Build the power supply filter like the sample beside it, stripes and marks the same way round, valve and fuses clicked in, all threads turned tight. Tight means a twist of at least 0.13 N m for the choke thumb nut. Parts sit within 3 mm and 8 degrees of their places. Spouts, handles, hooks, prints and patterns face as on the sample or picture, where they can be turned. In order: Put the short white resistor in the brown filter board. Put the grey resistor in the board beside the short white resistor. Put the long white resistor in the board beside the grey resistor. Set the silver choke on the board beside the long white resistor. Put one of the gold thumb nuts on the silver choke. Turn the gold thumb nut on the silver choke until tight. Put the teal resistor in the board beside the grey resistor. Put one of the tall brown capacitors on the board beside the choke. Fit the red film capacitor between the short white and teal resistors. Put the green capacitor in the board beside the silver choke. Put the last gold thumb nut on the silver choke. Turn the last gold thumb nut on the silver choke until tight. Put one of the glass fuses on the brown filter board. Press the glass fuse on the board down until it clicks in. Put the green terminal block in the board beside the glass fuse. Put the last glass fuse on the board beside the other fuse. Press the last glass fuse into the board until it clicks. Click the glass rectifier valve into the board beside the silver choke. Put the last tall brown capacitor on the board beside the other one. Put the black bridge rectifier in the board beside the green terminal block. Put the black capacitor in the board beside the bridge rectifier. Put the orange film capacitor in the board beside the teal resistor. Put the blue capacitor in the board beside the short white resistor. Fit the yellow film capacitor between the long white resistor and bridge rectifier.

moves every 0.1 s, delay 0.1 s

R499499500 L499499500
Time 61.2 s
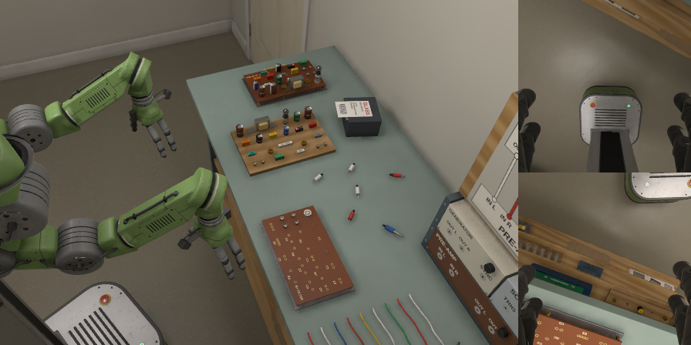C552 R475758382500600500430500571126t518426647i518574647m482574647r482426647e405724365 L421758479500600500570500429126t518574647i518426647m482426647r482574647e354716447

L495499506500498500500
L489500517500495500500
L480500531500491500500
L473500542500487500500
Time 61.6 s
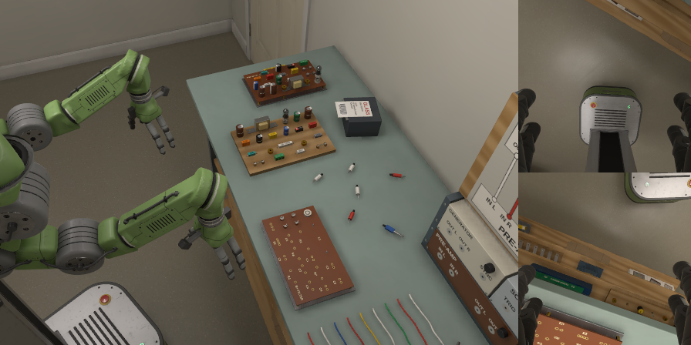C552 R475758382500600500430500571126t518426647i518574647m482574647r482426647e405724365 L419758484500600500574500432126t518574647i518426647m482426647r482574647e353716448

L466499549500484500500
L461499551500483500500
L457499549501484500500
L455499546501484500500
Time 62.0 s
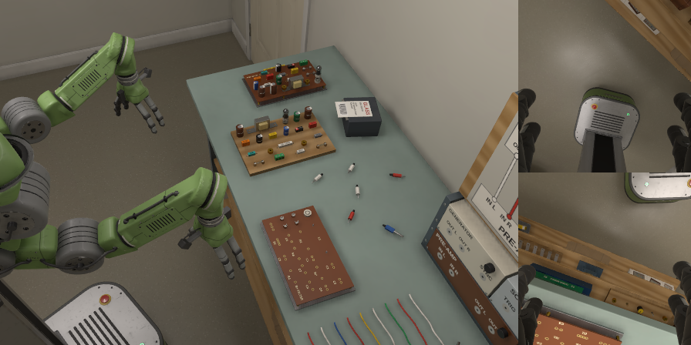C552 R475758383500600500430500571126t518426647i518574647m482574647r482426647e405724365 L405758504500600499587499450126t518574647i518426647m482426647r482574647e349716454

L452499543501483500500
L450499540501483501500
L448500537501483501500
L446500534500483501500
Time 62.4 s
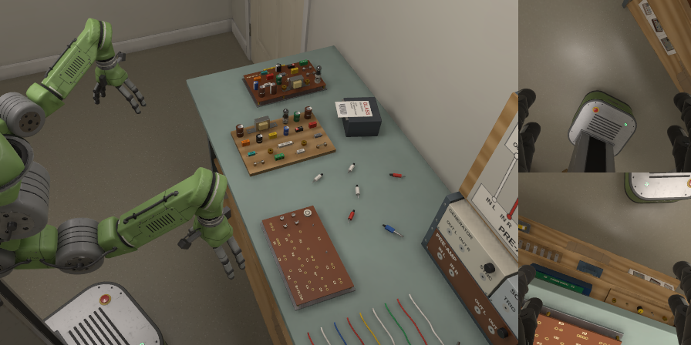C552 R475758382500600500430500571126t518426647i518574647m482574647r482426647e405724365 L385758521500600500596500472126t518574647i518426647m482426647r482574647e343716460

L444500531500483500500
L442499528501484500500
L441499523501484501500
L442499519500484501500
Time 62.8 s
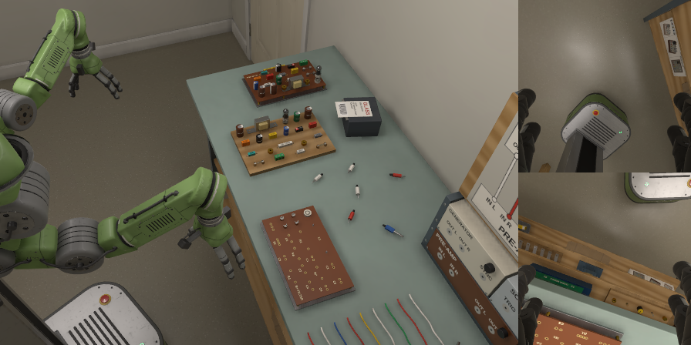C552 R475758383500600500430500571126t518426647i518574647m482574647r482426647e405724365 L362758534501600500600499495126t518574647i518426647m482426647r482574647e336716464

L450499514500486501500
L462500510501490501500
L478500505501494501500
L491499501
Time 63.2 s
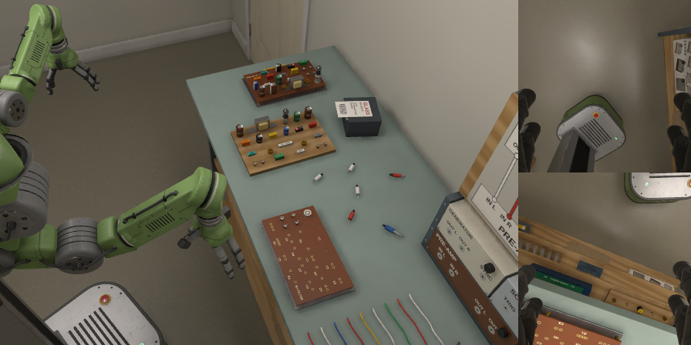C552 R475758383500600500430500571126t518426647i518574647m482574647r482426647e405724365 L343758539500600500599500513126t518574647i518426647m482426647r482574647e329716466

hold
hold
hold
hold
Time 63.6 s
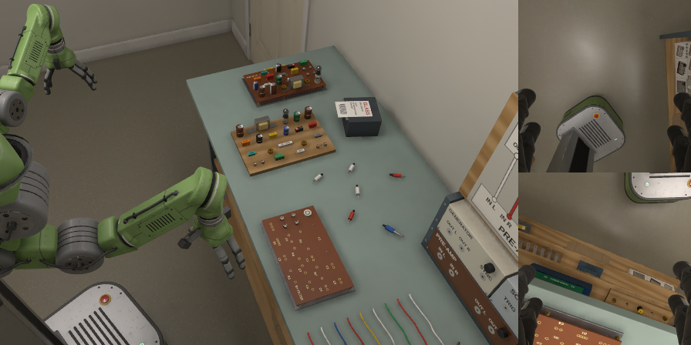C552 R475758383500600500430500571126t518426647i518574647m482574647r482426647e405724365 L342758540500600500599500514126t518574647i518426647m482426647r482574647e328716466

hold
L499499498
hold
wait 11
R499497499 L499497499
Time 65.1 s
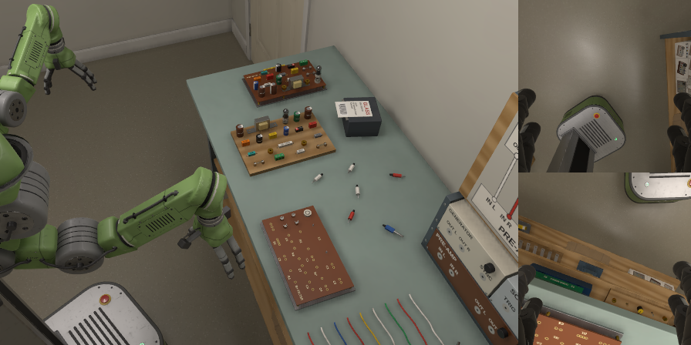C552 R475758383500600500430500571126t518426647i518574647m482574647r482426647e405724365 L342758539500600500599500514126t518574647i518426647m482426647r482574647e328716466

R499490499e500491500 L499490499e500491501
R499482499e500483500 L500481499e500483502
R500474499e500478500 L500474499e500476502
R499474499e500478500 L499474499e500475502
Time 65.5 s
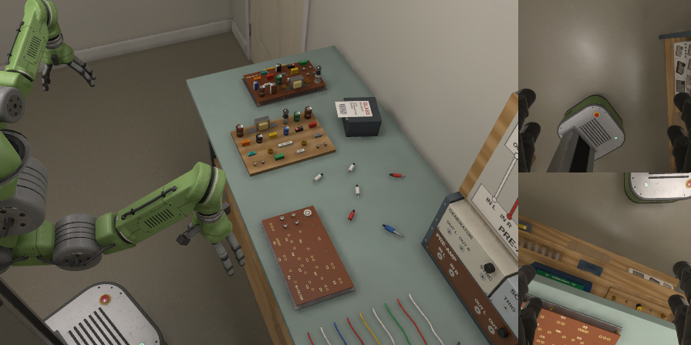C552 R475753383500600500430500571126t518426647i518574647m482574647r482426647e405720365 L342753539500600500599500514126t518574647i518426647m482426647r482574647e328713466

R500475499e500477500 L499475499e500475501
R499478499e501477500 L500478499e500477501
R500484499e500482500 L500484499e500482500
hold
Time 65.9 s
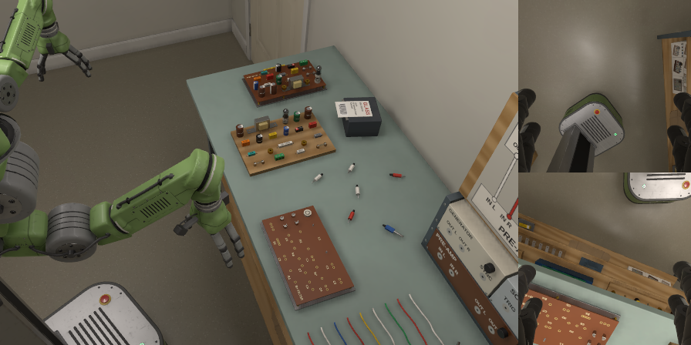C552 R475743383500600500430500571126t518426647i518574647m482574647r482426647e405710365 L342743539500600500599500514126t518574647i518426647m482426647r482574647e328703466

hold
R499499499
hold
hold
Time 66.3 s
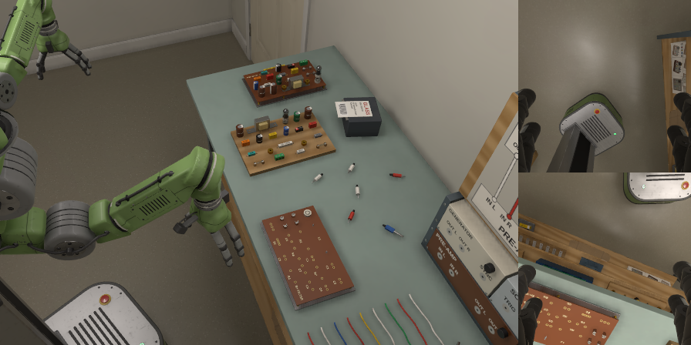C552 R475743383500600500430500571126t518426647i518574647m482574647r482426647e405708365 L342742539500600500599500514126t518574647i518426647m482426647r482574647e328701466

hold
B505502499
B513504496
B523507493
B531510491
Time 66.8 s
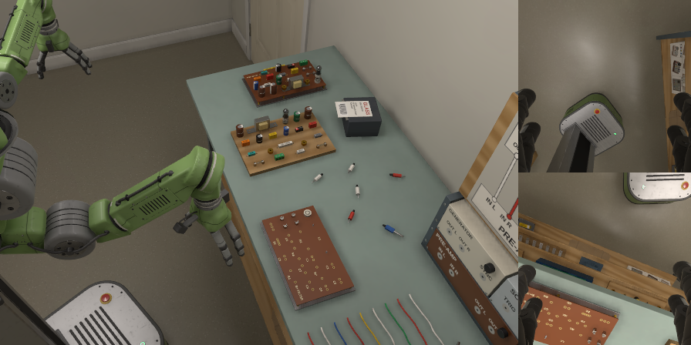C552 R475742383500600500430500571126t518426647i518574647m482574647r482426647e406708367 L343742540500600501599500514126t518574647i518426647m482426647r482574647e330701468

B539513489
B546515487
B552516485
B555517484
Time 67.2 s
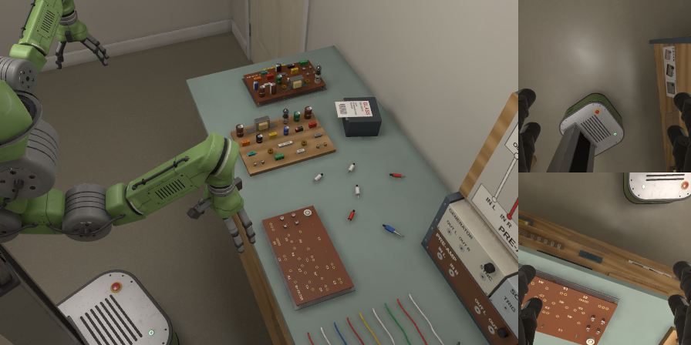C552 R483742393500600500432500573126t518426647i518574647m482574647r482426647e413708379 L356742555500600500599500511126t518574647i518426647m482426647r482574647e340701483

B558517483
B559518482
B560518482
R500500499 B558518483
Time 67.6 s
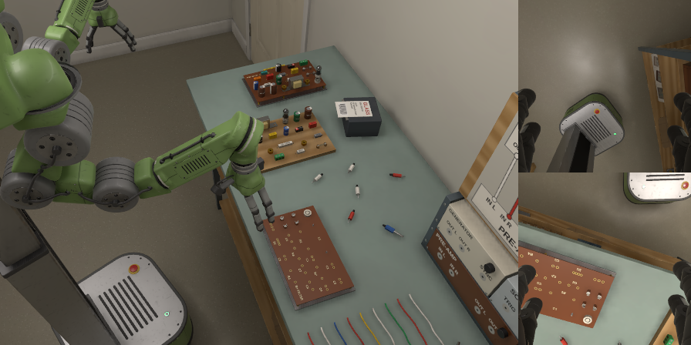C552 R495742409500600500436500577126t518426647i518574647m482574647r482426647e425708397 L376742576500600500600500506126t518574647i518426647m482426647r482574647e357701504

B555517484
B550516485
B545514487
B538512489
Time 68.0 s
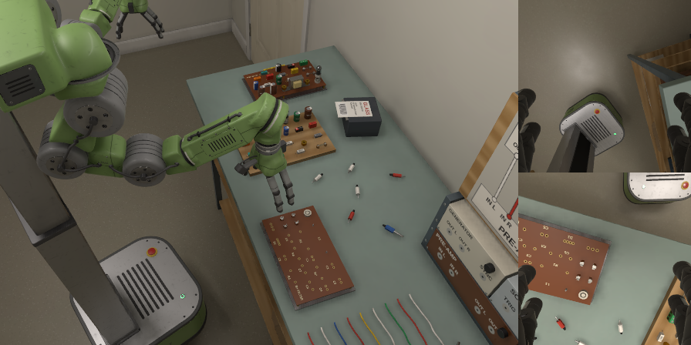C552 R508743423500600500439500580126t518426647i518574647m482574647r482426647e436708414 L397743596500600500600500501126t518574647i518426647m482426647r482574647e373701524

B530510491
B522507493
B513504496
hold
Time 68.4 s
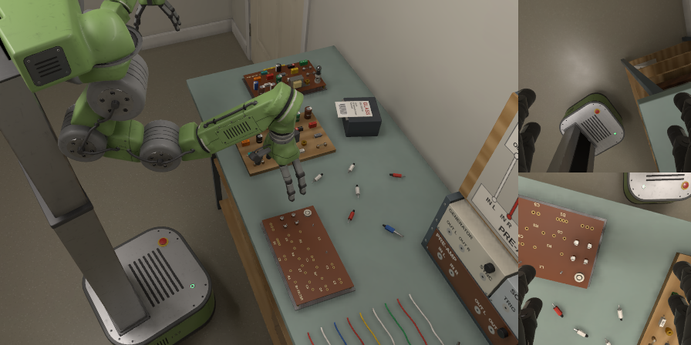C552 R516743431500600500442500581126t518426647i518574647m482574647r482426647e443708423 L409743606500600500600500499126t518574647i518426647m482426647r482574647e384700535

hold
hold
hold
hold
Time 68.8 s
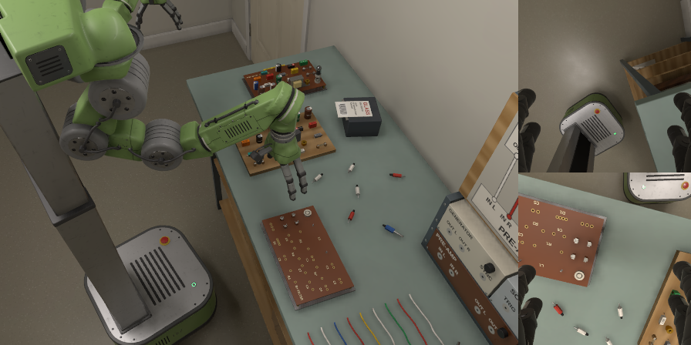C552 R516742430500600500442500581126t518426647i518574647m482574647r482426647e444708424 L410742606500600500600500498126t518574647i518426647m482426647r482574647e385700536

hold
hold
hold
hold
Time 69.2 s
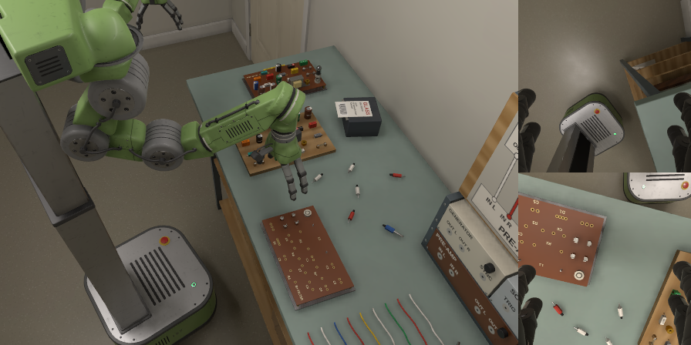C552 R516743431500600500442500581126t518426647i518574647m482574647r482426647e445708424 L410743607500600500600500498126t518574647i518426647m482426647r482574647e385701537

R503504510502502498500
R508510524503503496500t500503500i500498500m500498500r500502500
R513517538504505494500t500508500i500492500m500492500r500508500
R516522546505506492500t500512500i500488500m500488500r500512500
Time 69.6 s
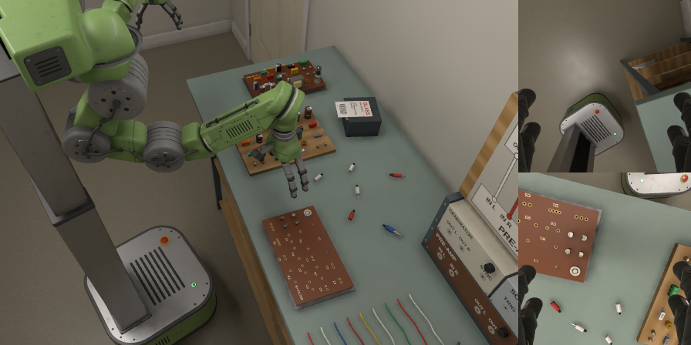C552 R518744435503600502444500583126t518427647i518573647m482573647r482427647e445710425 L410742606500600500600500498126t518574647i518426647m482426647r482574647e385701537

R518525549505506491500t500510500i500489500m500489500r500511500e503522508
R517525548505506491500t500507500i500490500m500490500r500511500
R516525548506506491500t500505500i500489500m500489500r500511500
R516524549506507490500t500505500i500489500m500489500r500511500
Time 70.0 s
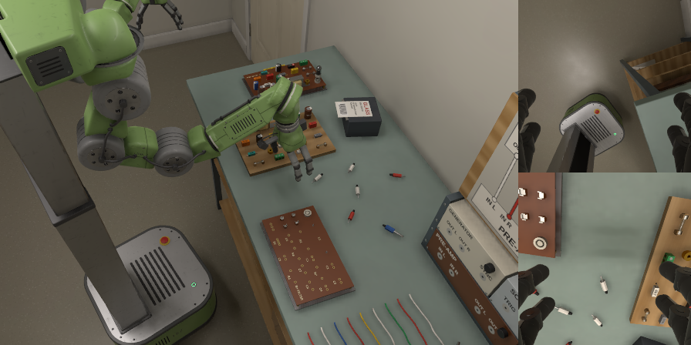C552 R525755455513599507451501587103t518440647i518559647m482559647r482441647e448719429 L410742607500600500600500498126t518574647i518426647m482426647r482574647e385701537

R517525549505507490500t500506500i500489500m500489500r500511500
R517526548505506490500t500507500i500489500m500489500r500511500
R516527545505505491500t500508500i500489500m500489500r500511500
R514527540504505492500t500509500i500489500m500489500r500511500
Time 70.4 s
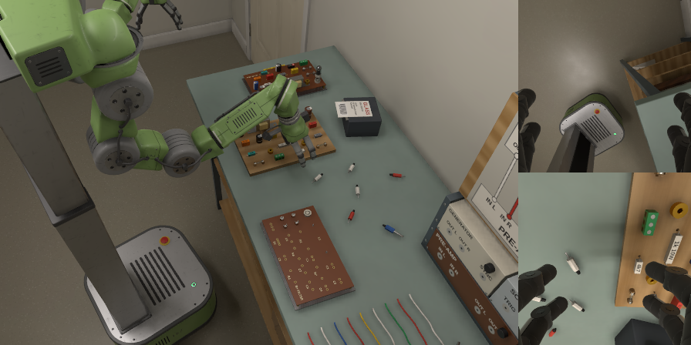C552 R533765475527596511459500591082t518448647i518545647m482545647r482455647e450725433 L410742607500600500600500498126t518574647i518426647m482426647r482574647e385701537

R510523529503504493500t500509500i500488500m500488500r500512500
R505519517502503495500t500509500i500488500m500488500r500512500
R502514507t500509500i500487500m500487500r500513500
R501508503t500512499i500487499m500487499r500513499
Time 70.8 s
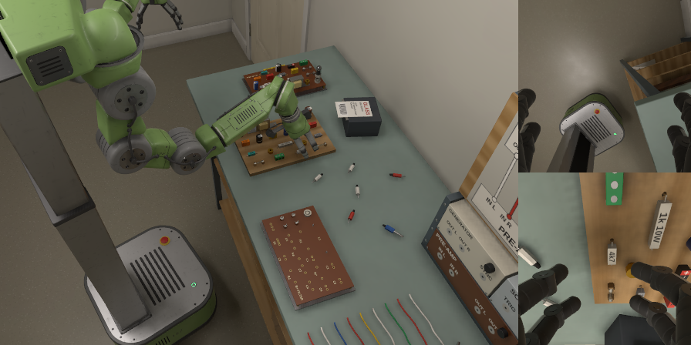C552 R537775489535593513465501594056t518459647i518531647m482531647r482469647e452728438 L410742607500600500600500498126t518574647i518426647m482426647r482574647e385701537

R500503501501500499500t500512499i500494499m500494499r500506499
R500501500t500512500i500494500m500494500r500506500
Rt500512500i500496500m500496500r500504500
Rt500503499i500494498m500494498r500506498
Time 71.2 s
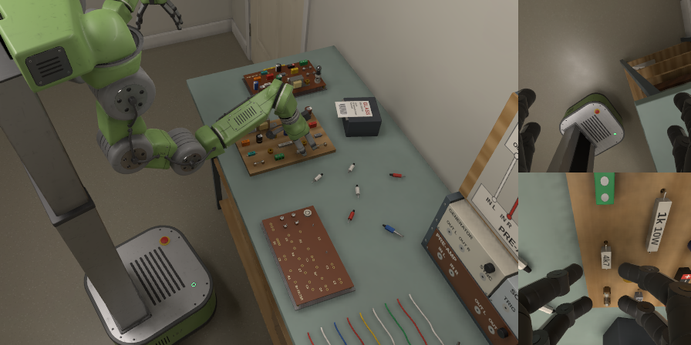C552 R538777490537592514465500594031t518474646i518521647m482521647r482480646e452729438 L410742607500600500600500498126t518574647i518426647m482426647r482574647e385701537

Rt500515494i500475489m500475489r500525489
Rt500503500i500500501m500500501r500500501
R499499498t500510497i500489496m500489496r500511496
R499499497t500496503i500512505m500510504r500490504
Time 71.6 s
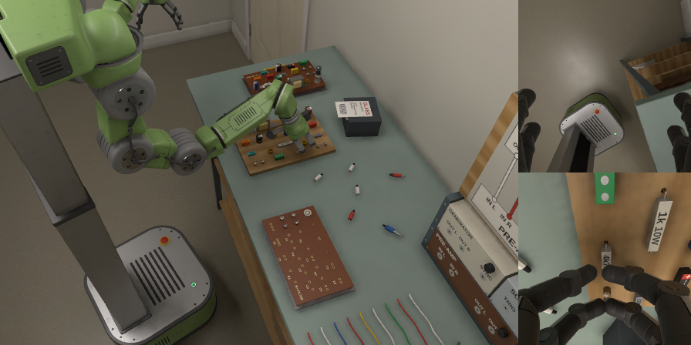C552 R538777490537592514465500594003t518487644i518505642m482507643r482493643e452729438 L410742607500600500600500498126t518574647i518426647m482426647r482574647e385701537

hold
hold
Ri500504501
hold
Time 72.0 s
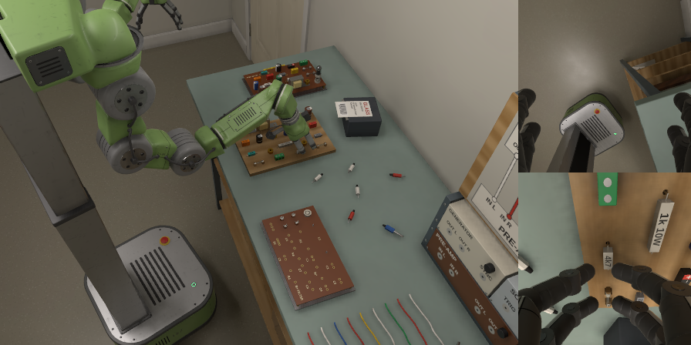C552 R538777489537592514465500594016t518483646i518516646m482516646r482485646e451729438 L410742607500600500600500498126t518574647i518426647m482426647r482574647e385701537

R500502500
R501507502
R501510503
R500509501
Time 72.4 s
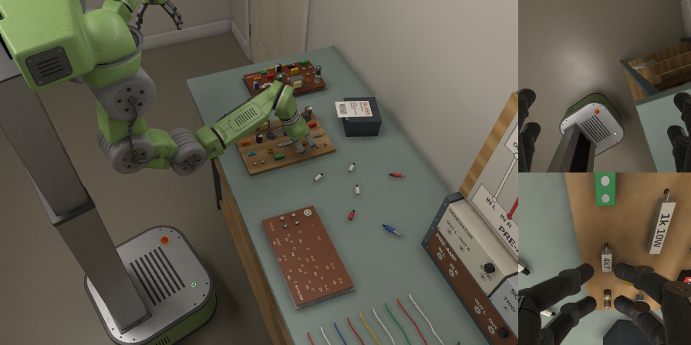C552 R538779490537592513465500594018t518483647i518517647m482517647r482484647e452729438 L410742607500600500600500498126t518574647i518426647m482426647r482574647e385701537

R500506500
hold
hold
Rt500503500i500498500m500497500r500503500
Rt500505500i500495500m500495500r500505500
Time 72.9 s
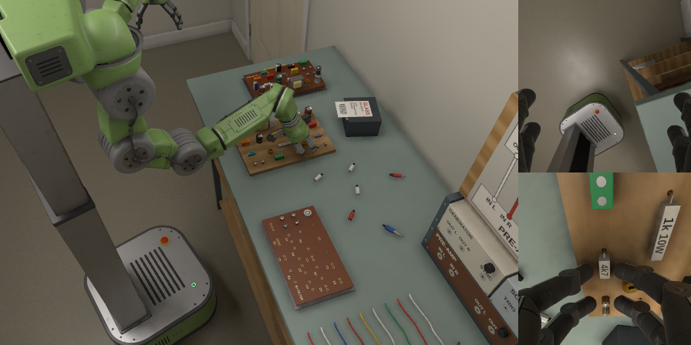C552 R538781491537592514465500594018t518483647i518516646m482517647r482483647e452729438 L410742607500600500600500498126t518574647i518426647m482426647r482574647e385701537

Rt500505500m500495500r500505500
Rt500505500i500495500m500495500r500505500
Rt500505500i500495500m500495500r500505500
Rt500501500i500499500m500495500r500505500
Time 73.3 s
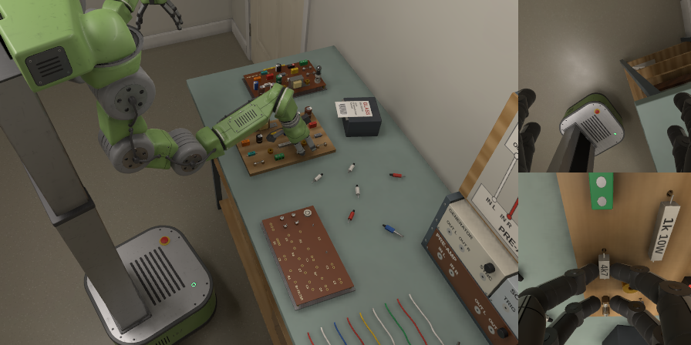C552 R538781491537592514465500594009t518488647i518513647m482512647r482489647e452729438 L410742607500600500600500498126t518574647i518426647m482426647r482574647e385701537

Rt500499500m500495500r500505500
Rt500503499i500496499m500498499r500502499
Rt500507498i500492497m500494497r500506497
Rt500509496i500488495m500491495r500509495
Rt500508497
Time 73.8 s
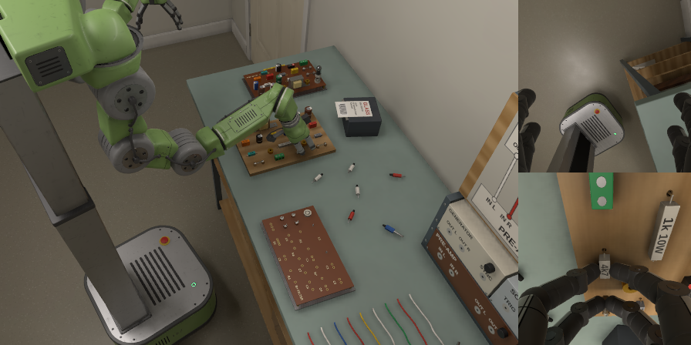C552 R538781491537592514465500594006t518490647i518512647m482507646r482494646e452729438 L410742607500600500600500498126t518574647i518426647m482426647r482574647e385701537

hold
hold
R499489499
R500477495500501500500
R501471479501508500500t500507497i500490496m500494497r500506497
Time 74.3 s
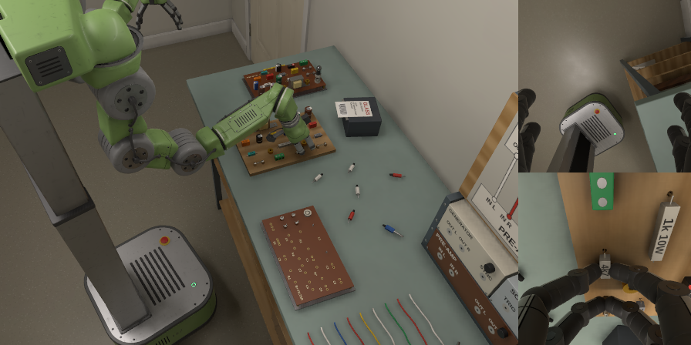C552 R538780490537592513465500594005t518490647i518512647m482506646r482494646e452729438 L410742607500600500600500498126t518574647i518426647m482426647r482574647e385701537

R502475458500517500500t500504498i500493498m500497499r500503499
R502484441500524500500
R503492433500527500500t500505498m500496498r500504498
R503498430500529500500t500506498i500491497m500495498r500505498
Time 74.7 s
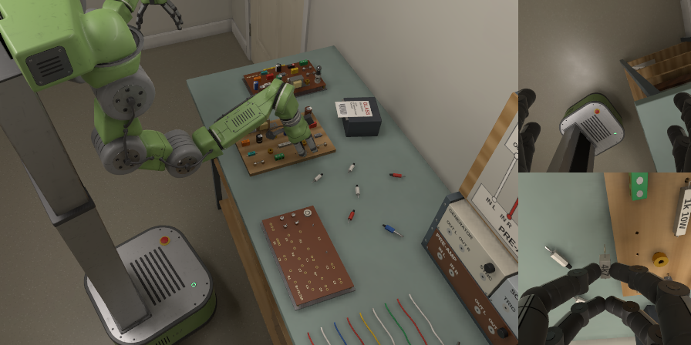C552 R539770476539592506484500599006t518490647i518512647m482507646r482494646e449727434 L410742607500600500600500498126t518574647i518426647m482426647r482574647e385701537

R503499430499529500500i500490496m500494497r500506497
R504500429499529500500t500507497i500489496m500493497r500507497
R503500430499529500500t500508496i500488495m500492496r500508496
R504499429500530500500
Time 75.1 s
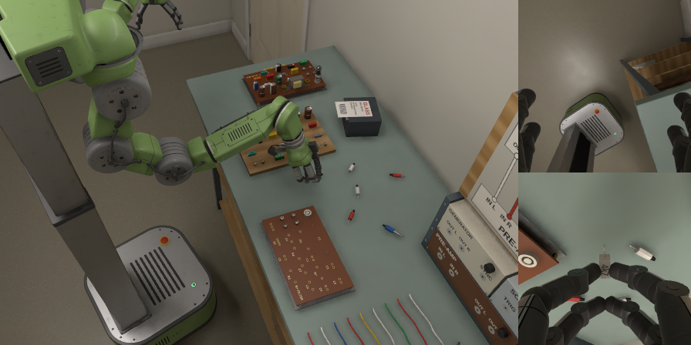C552 R540770447538592491524500597006t518490647i518512647m482506646r482494646e445728428 L410742607500600500600500498126t518574647i518426647m482426647r482574647e385701537

R503499429500530500500t500508497
R504500429499529500500m500492497r500508497
R504500429499529500500
R504500430499529500500
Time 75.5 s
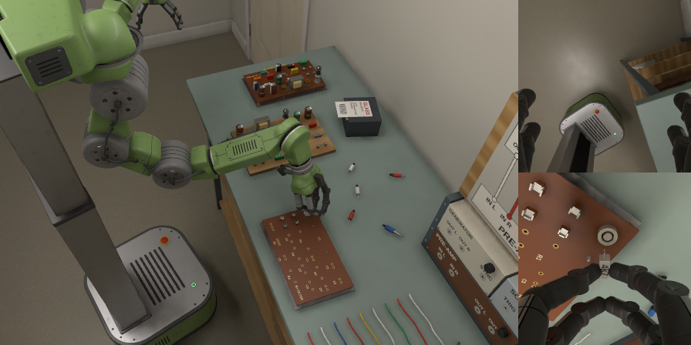C552 R542770418531592477561499579005t518490647i518512647m482506645r482494645e447727425 L410742607500600500600500498126t518574647i518426647m482426647r482574647e385701537

R504500430499529500500
R504502436499526500500
R503505445499523500500
R502508461499516500500
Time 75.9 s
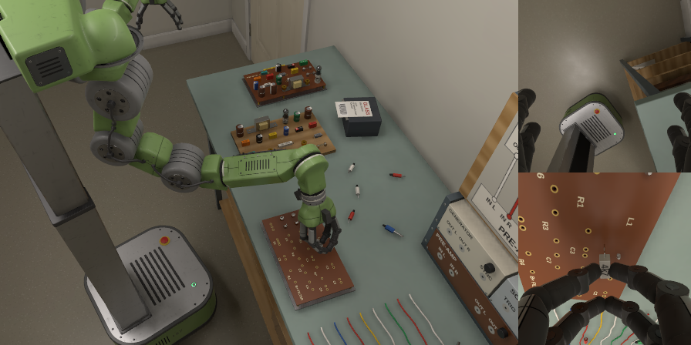C552 R543770390519592467587500550005t518490647i518512647m482506646r482494646e456724420 L410742607500600500600500498126t518574647i518426647m482426647r482574647e385701537

R501510476499510499500
R500508487499505499500
R500505493500503500500t500506498i500492497m500495498r500505498
R500502497500501500500t500504498i500494498m500497499r500503499 L499500500
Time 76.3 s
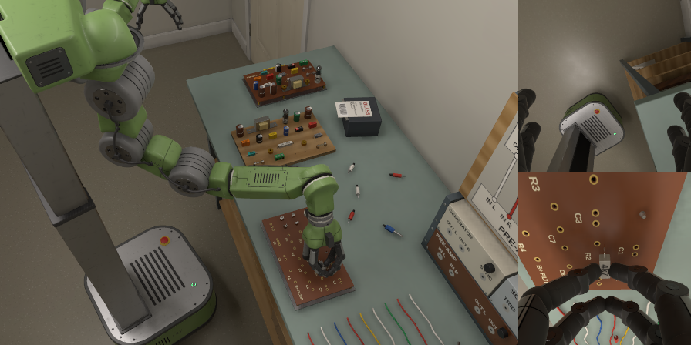C552 R544774378513592463594500534005t518490647i518512647m482506646r482494646e460724417 L410742606500600500600500498126t518574647i518426647m482426647r482574647e385701537

hold
hold
hold
hold
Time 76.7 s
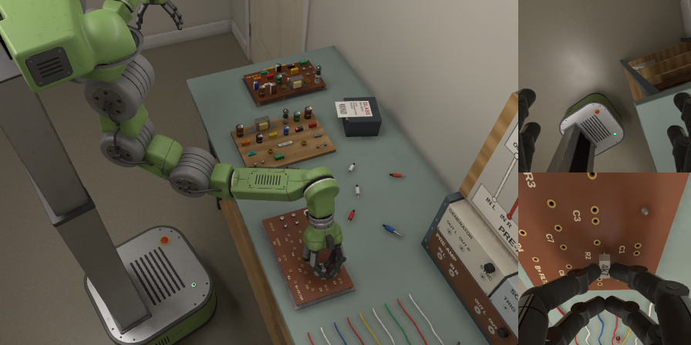C552 R544775378513592463594500533006t518490647i518512647m482507646r482494646e461724417 L410742607500600500600500498126t518574647i518426647m482426647r482574647e385701537

hold
R499499500
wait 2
R496499498
R493498497
R494498497
hold
